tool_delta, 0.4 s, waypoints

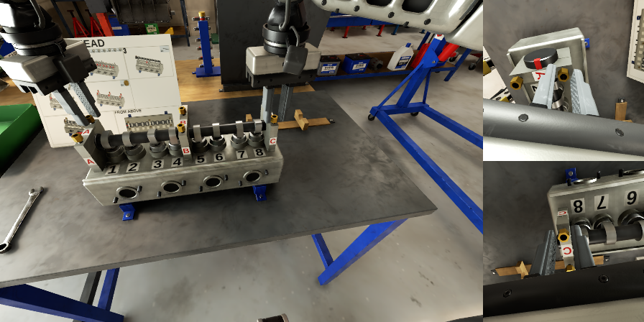R 67 225 346, 0 100 -1, -97 0 -23, 21. L -311 226 346, 0 100 0, 25 0 97, 21. Base. Head -9 46. Camera 432, 0 72 69, 100 0 0

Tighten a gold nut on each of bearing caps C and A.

R499500500500500439479 L500500500500500440479 B500500500
